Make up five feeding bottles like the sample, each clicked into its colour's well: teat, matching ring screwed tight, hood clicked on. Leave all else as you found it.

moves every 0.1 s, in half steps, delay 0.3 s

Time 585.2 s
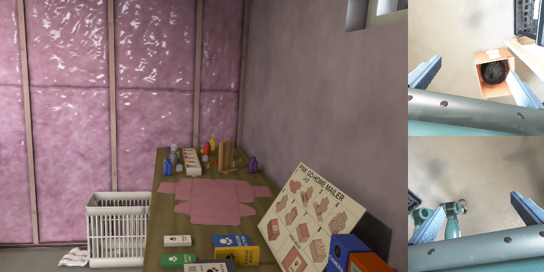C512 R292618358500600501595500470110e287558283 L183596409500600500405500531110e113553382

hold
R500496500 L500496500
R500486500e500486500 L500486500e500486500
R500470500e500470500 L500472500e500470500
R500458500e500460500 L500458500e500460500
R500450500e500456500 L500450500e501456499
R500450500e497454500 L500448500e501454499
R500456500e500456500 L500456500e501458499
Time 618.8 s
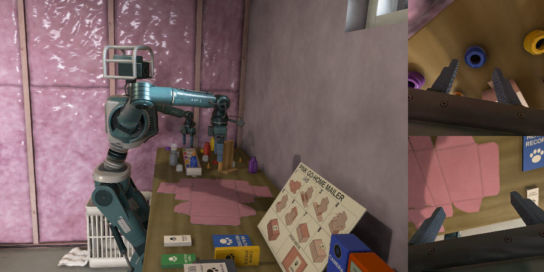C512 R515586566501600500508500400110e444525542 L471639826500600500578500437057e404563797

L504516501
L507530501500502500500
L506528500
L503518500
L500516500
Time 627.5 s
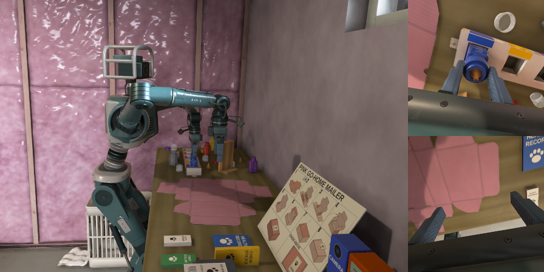C512 R515586566501600500508500400110e444525542 L485624701500600499492501600039e463551772

L501504501501612499500
L501504501501606499500
L501504501500566500500
L501502501500522500500
hold
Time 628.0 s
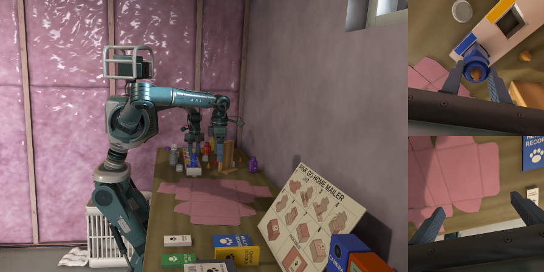C512 R515586566501600500508500400110e444525542 L485624701500600499583501556039e463552772

hold
L501502501501502499510
L501500501501494499500
L499500501500452500500e499496501
L500498500500410500500
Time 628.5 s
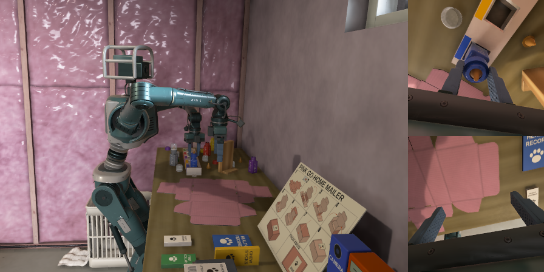C512 R515586566501600500508500400110e444525542 L486624701499600499592501539041e463552772

L500500500500394500500e500496500
L500500500500390500500
L500500500500388500500
L500500500500388500500e500498500
L500500500500388500500
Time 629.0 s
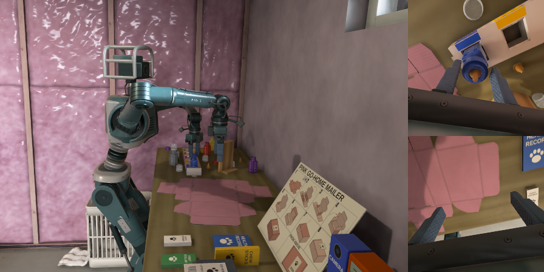C512 R515586566501600500508500400110e444525542 L486624702500600500548500588049e464552772

L500500500500390500500
L500500500500390500500e499494501
L500500500500388500500
L500500500500388500500
L500500500500388500500
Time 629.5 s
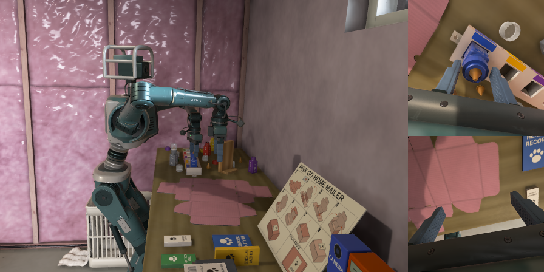C512 R515586566501600500508500400110e444525542 L486624702499600500447500585049e464552772

L500500500500390500500e499494501
L500500500500390500500
L499500499500388500500
L500500500500388500500
L500500500500390500500e500498500
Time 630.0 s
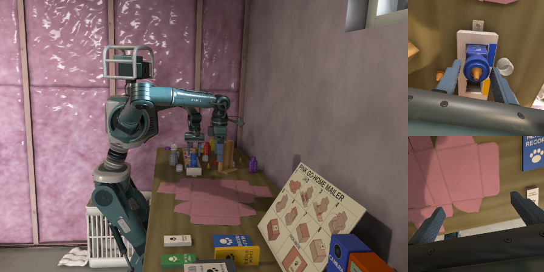C512 R515586566501600500508500400110e444525542 L486624702499600500400499494049e463551772

L500500500500390500500
L500500500500388500500e501494496
L500502500500388500500
L500500500500390500500
L500500500500390500500
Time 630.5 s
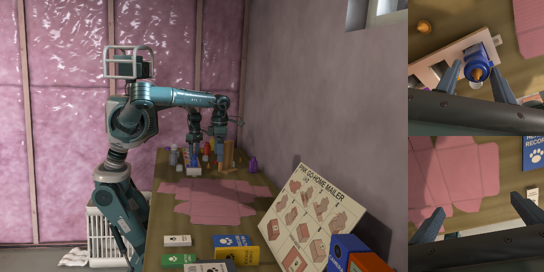C512 R515585566501600500508500400110e444525542 L486624702499600499457499410049e463551772

L500500500500388500500e501494496
L500500500501388501500
L500498500501388501500
L500500500500388500500
L500500500500390500500e499494501
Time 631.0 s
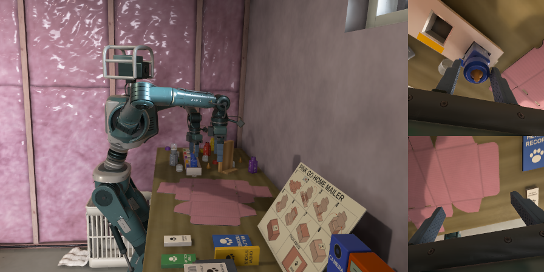C512 R515586566501600500508500400110e444525542 L486624702500600499558500419049e463550772

L500500500500398500460
L500500500500436500460
L500502500500478500460
L500500500500496500460
hold
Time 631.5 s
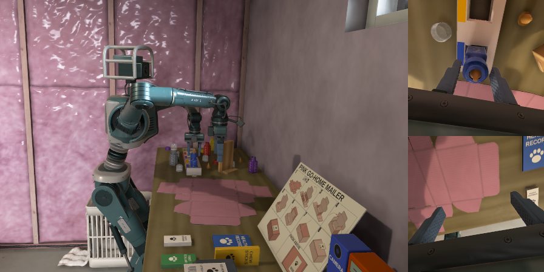C512 R515586566501600500508500400110e444525542 L486624702500600499600500504044e463549772

hold
L500500500500548500500
L500500500500596500500
L500500500500610500500e500498500
L500500500500610500500
L500500500500612500500
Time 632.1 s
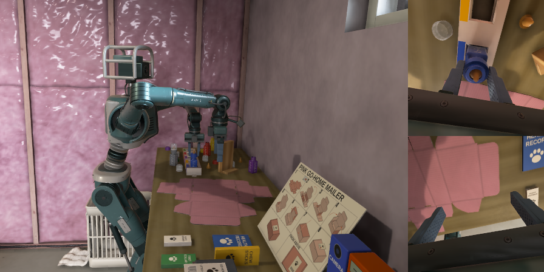C512 R515586566501600500508500400110e444525542 L485624702499600499600501494038e463550772

L500500500500612500500
L499500501500612500500e499496501
L499500501500612500500
L499500501500612500500
L499500501500612500500
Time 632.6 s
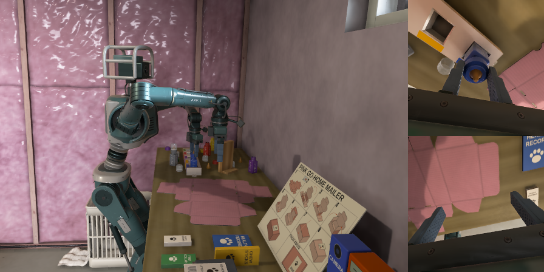C512 R515586566501600500508500400110e444525542 L486624702499600499543500410038e464551772

L499500501500610500500e500500500
L497500503500610500500
L497500503500612500500
L499500504500612500500e497498503
L499500504500612500500
